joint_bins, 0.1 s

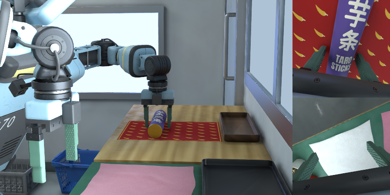R joints 11 124 26 116 118 -76 37, 439 -361 137, 0 0 -100, 0 100 0, 110. L joints -21 97 52 120 92 -85 -44, 410 423 22, 0 0 -100, 98 18 0, 67. Torso joints 300. Base. Camera 813 -1035 391, -29 94 -18, 96 29 -1

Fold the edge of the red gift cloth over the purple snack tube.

128 128 128 128 128 128 128 255 134 127 131 128 132 121 128 155 128 128 128 128
